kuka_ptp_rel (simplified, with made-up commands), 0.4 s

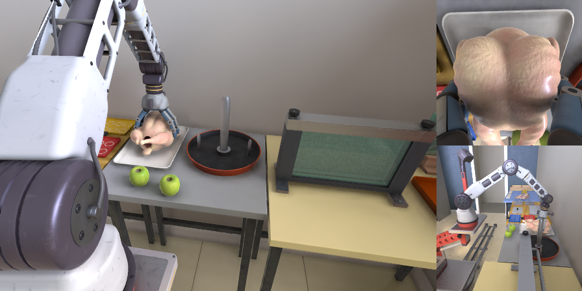R joints -10 51 83 1 54 98, 892 108 48, -14 0 -99, 0 -100 0, 126, tips 18 -76 145, 18 74 145, -18 74 145, -18 -74 145. Torso joints 414. Base. Camera 116 -235 520, 83 11 -55, 15 -99 3

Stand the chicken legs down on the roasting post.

PTP_REL {A1 1.10, A2 -6.75, A3 2.13, A4 1.91, A5 2.05, A6 -0.79}
GRIP(118.4)
SET_ring({ring_x 0.0, ring_y 1.3, ring_z -0.8})
